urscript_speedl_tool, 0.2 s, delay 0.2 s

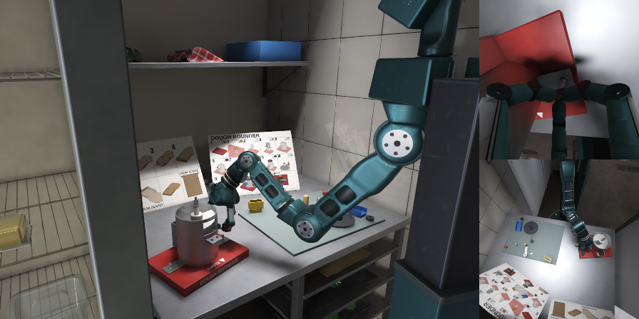R -61 526 947, -8 99 -10, 100 8 -2, 10, tips 0 -13 136, 11 7 136, -12 7 136. Base. Camera 601, 0 29 96, 100 1 0

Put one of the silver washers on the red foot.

speedl(in_tool([0.005, 0.004, 0.047, 0.00, 0.00, 0.00]), a=5)
rq_move(255)
set_thumb([0.000, 0.000, 0.000])
set_index([0.000, 0.000, 0.000])
set_middle([0.000, 0.000, 0.000])
set_base([0.000, 0.000, 0.00])
